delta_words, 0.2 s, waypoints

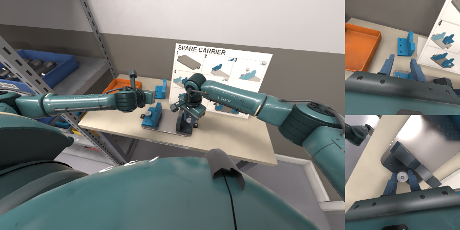R 80 480 351, 0 100 -1, -67 1 74, 29. L -112 400 453, 16 56 81, 98 1 -20, 43. Base. Head 18 51. Camera 516, 0 78 63, 100 0 0

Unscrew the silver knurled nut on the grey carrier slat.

R left 1 up 4 ccw 28 close 29 L right 0 B500500500
